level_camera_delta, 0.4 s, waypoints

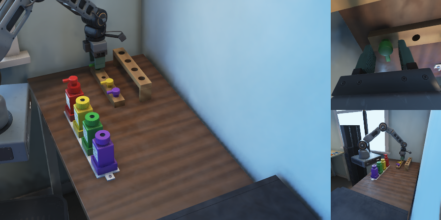R -220 906 1442, 1 100 0, 44 0 -90, 48. Base. Camera 1728, 3 62 79, 100 -5 0

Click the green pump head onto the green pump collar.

R500507501500500500468 B500500500
